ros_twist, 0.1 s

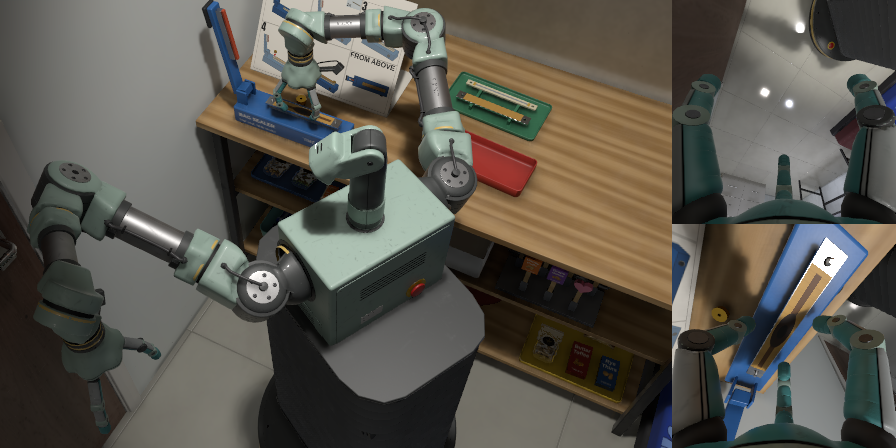R 551 -200 885, 0 0 -100, -50 87 0, 73, tips 0 -45 146, 39 22 147, -39 22 147. L 47 504 1051, 0 0 -100, 0 -100 0, 142, tips 0 82 147, 71 -41 147, -71 -41 147. Camera -587 496 2187, 49 -34 -80, -57 -82 1

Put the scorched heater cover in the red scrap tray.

right_twist: {linear: {x: 0.000, y: -0.001, z: -0.042}, angular: {x: 0.00, y: 0.00, z: 0.00}}
right_gripper: {position: 0.073}
right_thumb: {thumb_x: 0.000, thumb_y: 0.000, thumb_z: 0.000}
right_index: {index_x: 0.000, index_y: 0.000, index_z: 0.000}
right_middle: {middle_x: 0.000, middle_y: 0.000, middle_z: 0.000}
left_twist: {linear: {x: 0.000, y: 0.000, z: 0.000}, angular: {x: 0.00, y: 0.00, z: 0.00}}
left_gripper: {position: 0.142}
left_thumb: {thumb_x: 0.000, thumb_y: 0.000, thumb_z: 0.000}
left_index: {index_x: 0.000, index_y: 0.000, index_z: 0.000}
left_middle: {middle_x: 0.000, middle_y: 0.000, middle_z: 0.000}
